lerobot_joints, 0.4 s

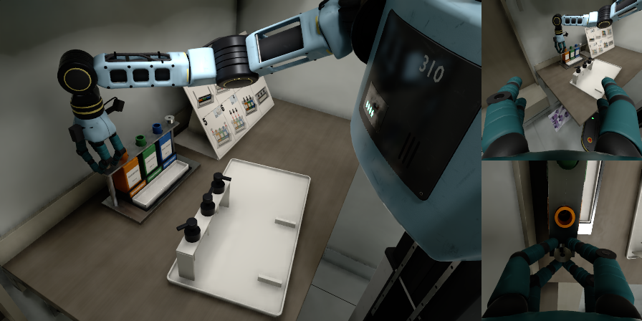R joints 53 27 -42 58 47 -94 -135, 585 -281 1014, -1 0 -100, -87 49 0, 10, tips 18 -12 131, 19 14 131, -19 7 131, -19 -6 132. L joints -28 33 51 130 -63 91 -150, 326 284 1237, 37 -85 -37, -93 -37 -8, 112, tips 19 66 131, 19 -66 131, -19 -66 131, -19 66 131. Torso joints 882. Base. Camera 337 321 1506, -9 -77 -63, -100 7 5
{"right_j1.pos": 53.1, "right_j2.pos": 26.5, "right_j3.pos": -41.7, "right_j4.pos": 57.5, "right_j5.pos": 47.2, "right_j6.pos": -94.0, "right_j7.pos": -135.5, "right_grip.pos": 9, "right_thumb_x.pos": 18.4, "right_thumb_y.pos": -12.4, "right_thumb_z.pos": 130.5, "right_index_x.pos": 18.6, "right_index_y.pos": 13.9, "right_index_z.pos": 130.8, "right_middle_x.pos": -18.6, "right_middle_y.pos": 7.5, "right_middle_z.pos": 131.4, "right_ring_x.pos": -18.6, "right_ring_y.pos": -6.0, "right_ring_z.pos": 131.6, "left_j1.pos": -27.8, "left_j2.pos": 32.8, "left_j3.pos": 51.0, "left_j4.pos": 130.4, "left_j5.pos": -63.0, "left_j6.pos": 90.7, "left_j7.pos": -149.6, "left_grip.pos": 100, "left_thumb_x.pos": 18.6, "left_thumb_y.pos": 66.1, "left_thumb_z.pos": 131.0, "left_index_x.pos": 18.6, "left_index_y.pos": -66.1, "left_index_z.pos": 131.0, "left_middle_x.pos": -18.6, "left_middle_y.pos": -66.1, "left_middle_z.pos": 131.0, "left_ring_x.pos": -18.6, "left_ring_y.pos": 66.1, "left_ring_z.pos": 131.0, "t1.pos": 881.7, "forward.pos": 0.0, "left.pos": 0.0, "turn_left.pos": 0.0}

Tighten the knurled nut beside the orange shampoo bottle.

{"right_j1.pos": 53.1, "right_j2.pos": 26.5, "right_j3.pos": -41.7, "right_j4.pos": 57.4, "right_j5.pos": 47.1, "right_j6.pos": -94.0, "right_j7.pos": -135.5, "right_grip.pos": 0, "right_thumb_x.pos": 18.3, "right_thumb_y.pos": -6.6, "right_thumb_z.pos": 130.0, "right_index_x.pos": 18.6, "right_index_y.pos": 5.0, "right_index_z.pos": 128.7, "right_middle_x.pos": -18.6, "right_middle_y.pos": 0.1, "right_middle_z.pos": 128.9, "right_ring_x.pos": -18.6, "right_ring_y.pos": 1.5, "right_ring_z.pos": 128.6, "left_j1.pos": -27.8, "left_j2.pos": 32.9, "left_j3.pos": 51.0, "left_j4.pos": 130.4, "left_j5.pos": -63.0, "left_j6.pos": 90.7, "left_j7.pos": -149.6, "left_grip.pos": 100, "left_thumb_x.pos": 18.6, "left_thumb_y.pos": 66.1, "left_thumb_z.pos": 131.0, "left_index_x.pos": 18.6, "left_index_y.pos": -66.2, "left_index_z.pos": 131.0, "left_middle_x.pos": -18.6, "left_middle_y.pos": -66.2, "left_middle_z.pos": 131.0, "left_ring_x.pos": -18.6, "left_ring_y.pos": 66.2, "left_ring_z.pos": 131.0, "t1.pos": 881.6, "forward.pos": 0.2, "left.pos": 0.1, "turn_left.pos": 0.0}
